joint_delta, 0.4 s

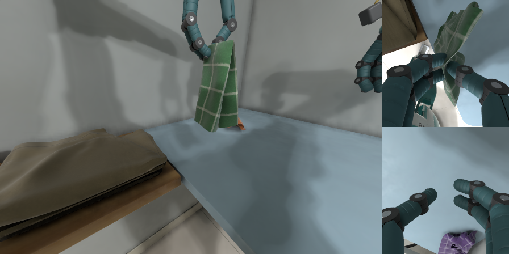R joints 121 81 -95 96 108 -84 38, 517 -315 159, -1 -1 -100, 100 -1 -1, 21, tips 0 -19 146, 12 18 146, -12 18 147. L joints 129 48 -84 93 -67 89 7, 472 33 221, -1 -1 -100, 42 -91 0, 0, tips 0 10 145, 12 -5 146, -12 -5 146. Torso joints 425. Base. Head 10 22. Camera 193 16 176, 91 16 -38, 17 -98 0

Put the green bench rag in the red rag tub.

R500501500501499501500499t500500500i500500501m500500500 L500499500500500501500500t500471483i500522488m500522488 B500500626
